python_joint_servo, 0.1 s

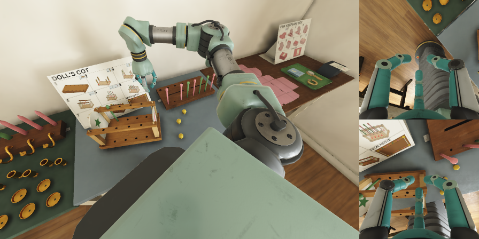R joints 95 47 -91 90 -125 113 -13, 537 -293 204, 0 -1 -100, -94 -34 0, 24, tips 0 -20 147, 17 10 146, -18 10 147. L joints 109 74 -80 124 -124 142 -37, 339 368 322, 0 0 -100, 81 -58 0, 38, tips 0 27 146, 24 -14 147, -23 -14 147. Torso joints 364. Base. Head -46 54. Camera 76 -52 608, 40 -42 -81, -72 -70 0
right.servo_j([1.651, 0.815, -1.588, 1.579, -2.174, 1.976, -0.234])
right.gripper.move(0.024)
right.move_thumb(0.000, -0.020, 0.147)
right.move_index(0.017, 0.010, 0.146)
right.move_middle(-0.018, 0.010, 0.147)
left.servo_j([1.899, 1.293, -1.393, 2.163, -2.171, 2.475, -0.643])
left.gripper.move(0.038)
left.move_thumb(0.000, 0.027, 0.146)
left.move_index(0.024, -0.014, 0.147)
left.move_middle(-0.023, -0.014, 0.147)
torso.move(0.364)
base.move(0.000, 0.000, 0.000)
head.move(-0.799, 0.948)

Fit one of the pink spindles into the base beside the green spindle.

right.servo_j([1.653, 0.949, -1.601, 1.608, -2.167, 1.960, -0.331])
right.move_index(0.018, 0.011, 0.146)
left.servo_j([1.896, 1.294, -1.393, 2.164, -2.171, 2.472, -0.641])
left.gripper.move(0.039)
left.move_thumb(0.000, 0.028, 0.147)
